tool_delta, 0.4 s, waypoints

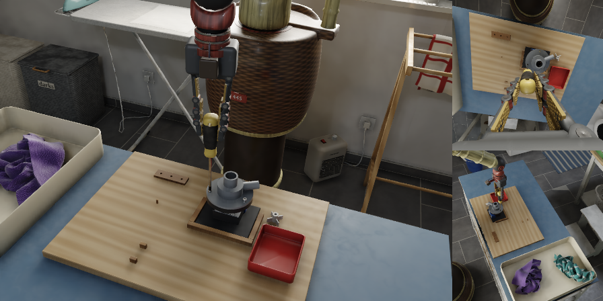R -11 474 736, 1 100 0, 99 -1 -12, 31. Camera 759, 2 59 81, 100 -4 0

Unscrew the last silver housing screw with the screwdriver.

R502505504499501388469
